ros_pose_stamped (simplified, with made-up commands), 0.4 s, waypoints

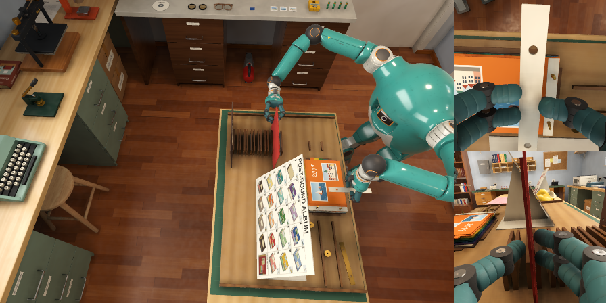R 634 -169 892, 39 92 -1, 92 -39 -1, 8, tips 0 -13 146, 12 12 147, -12 12 146. L 511 282 956, -7 2 -100, 38 93 0, 14, tips 0 16 129, 12 -15 131, -12 -15 131. Base. Camera 1105 492 2002, -16 -45 -88, -95 32 0
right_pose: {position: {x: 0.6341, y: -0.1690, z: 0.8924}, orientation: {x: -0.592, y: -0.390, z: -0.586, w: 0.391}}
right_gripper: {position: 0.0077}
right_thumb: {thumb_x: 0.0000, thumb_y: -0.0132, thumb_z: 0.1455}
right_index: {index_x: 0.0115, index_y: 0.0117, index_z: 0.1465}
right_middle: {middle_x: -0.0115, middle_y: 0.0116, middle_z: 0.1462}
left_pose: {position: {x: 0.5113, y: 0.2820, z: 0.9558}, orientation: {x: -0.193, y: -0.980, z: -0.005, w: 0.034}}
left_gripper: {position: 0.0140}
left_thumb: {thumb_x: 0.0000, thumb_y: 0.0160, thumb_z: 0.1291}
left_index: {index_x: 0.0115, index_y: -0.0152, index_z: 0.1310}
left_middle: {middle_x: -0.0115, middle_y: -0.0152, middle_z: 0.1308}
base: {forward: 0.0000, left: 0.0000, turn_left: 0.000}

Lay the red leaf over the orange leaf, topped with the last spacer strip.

right_pose: {position: {x: 0.6340, y: -0.1693, z: 0.8927}, orientation: {x: -0.592, y: -0.390, z: -0.586, w: 0.391}}
right_gripper: {position: 0.0000}
right_thumb: {thumb_x: 0.0000, thumb_y: 0.0057, thumb_z: 0.1381}
right_index: {index_x: 0.0115, index_y: -0.0036, index_z: 0.1412}
right_middle: {middle_x: -0.0115, middle_y: -0.0018, middle_z: 0.1418}
left_pose: {position: {x: 0.5111, y: 0.2820, z: 0.9560}, orientation: {x: -0.193, y: -0.981, z: -0.005, w: 0.034}}
left_gripper: {position: 0.0000}
left_thumb: {thumb_x: 0.0000, thumb_y: 0.0138, thumb_z: 0.1281}
left_index: {index_x: 0.0115, index_y: -0.0130, index_z: 0.1303}
left_middle: {middle_x: -0.0115, middle_y: -0.0126, middle_z: 0.1296}
base: {forward: -0.0001, left: -0.0002, turn_left: 0.000}
